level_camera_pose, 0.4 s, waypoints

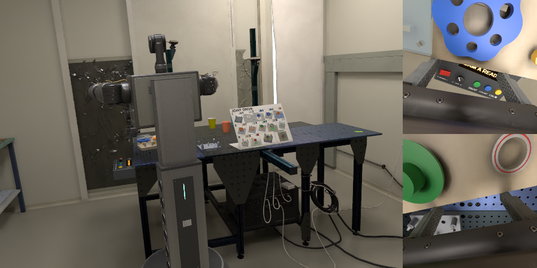R -158 481 2280, 3 100 0, -43 1 90, 101. L -491 482 2121, -2 100 -2, 43 -1 -90, 102. Base. Camera 574, -1 20 98, 100 7 0
R461620820503600500457501590101 L377620780498600498543499410102 B500500500

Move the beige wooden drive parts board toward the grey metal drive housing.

R457618816497600499456500590101 L383618780503600502544501410102 B499500501
